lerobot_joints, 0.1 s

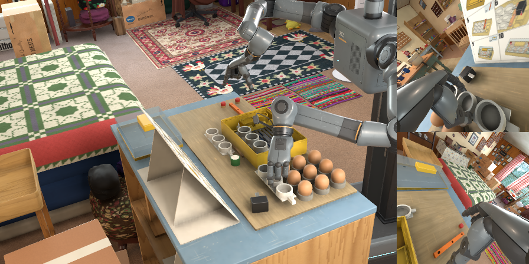R joints 87 59 -73 106 -115 104 -70, 528 -130 940, -1 0 -100, 66 -75 -1, 71, tips 16 -13 122, 29 106 124, 6 43 75, -13 41 66. L joints 24 58 -30 112 26 -106 99, 556 372 839, 0 0 -100, -43 -90 0, 27, tips 16 -15 123, 26 -73 125, 6 -44 70, -13 -40 62. Torso joints 558. Base. Camera 950 1445 1704, -13 -85 -51, -98 20 -9
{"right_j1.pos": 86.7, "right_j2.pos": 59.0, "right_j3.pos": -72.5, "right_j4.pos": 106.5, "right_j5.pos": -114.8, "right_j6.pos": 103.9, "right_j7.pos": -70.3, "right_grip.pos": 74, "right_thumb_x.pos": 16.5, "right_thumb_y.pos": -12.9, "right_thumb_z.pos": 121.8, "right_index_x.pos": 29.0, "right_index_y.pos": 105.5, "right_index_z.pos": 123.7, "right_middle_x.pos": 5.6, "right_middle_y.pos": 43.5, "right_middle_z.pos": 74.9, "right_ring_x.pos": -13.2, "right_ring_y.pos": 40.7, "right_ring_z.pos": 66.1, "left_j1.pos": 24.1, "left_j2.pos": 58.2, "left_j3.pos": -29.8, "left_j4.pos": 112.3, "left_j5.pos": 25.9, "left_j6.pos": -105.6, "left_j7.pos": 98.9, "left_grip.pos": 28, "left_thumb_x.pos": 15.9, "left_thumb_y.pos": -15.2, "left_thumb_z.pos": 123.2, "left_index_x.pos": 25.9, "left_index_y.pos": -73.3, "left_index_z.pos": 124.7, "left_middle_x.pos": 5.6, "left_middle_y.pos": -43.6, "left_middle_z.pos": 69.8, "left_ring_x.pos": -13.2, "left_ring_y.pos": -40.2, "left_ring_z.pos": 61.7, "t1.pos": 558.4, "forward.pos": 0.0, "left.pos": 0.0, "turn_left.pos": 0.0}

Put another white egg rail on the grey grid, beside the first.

{"right_j1.pos": 86.7, "right_j2.pos": 59.0, "right_j3.pos": -72.5, "right_j4.pos": 106.5, "right_j5.pos": -114.8, "right_j6.pos": 103.9, "right_j7.pos": -70.3, "right_grip.pos": 74, "right_thumb_x.pos": 16.6, "right_thumb_y.pos": -13.3, "right_thumb_z.pos": 122.0, "right_index_x.pos": 28.6, "right_index_y.pos": 104.9, "right_index_z.pos": 124.0, "right_middle_x.pos": 5.6, "right_middle_y.pos": 43.4, "right_middle_z.pos": 74.8, "right_ring_x.pos": -13.3, "right_ring_y.pos": 40.7, "right_ring_z.pos": 66.2, "left_j1.pos": 26.4, "left_j2.pos": 59.4, "left_j3.pos": -26.4, "left_j4.pos": 114.9, "left_j5.pos": 28.9, "left_j6.pos": -109.5, "left_j7.pos": 95.9, "left_grip.pos": 13, "left_thumb_x.pos": 18.0, "left_thumb_y.pos": -28.8, "left_thumb_z.pos": 121.3, "left_index_x.pos": 24.9, "left_index_y.pos": -59.5, "left_index_z.pos": 121.8, "left_middle_x.pos": 5.6, "left_middle_y.pos": -43.6, "left_middle_z.pos": 66.8, "left_ring_x.pos": -13.2, "left_ring_y.pos": -40.2, "left_ring_z.pos": 58.7, "t1.pos": 558.4, "forward.pos": 0.0, "left.pos": 0.0, "turn_left.pos": 0.0}
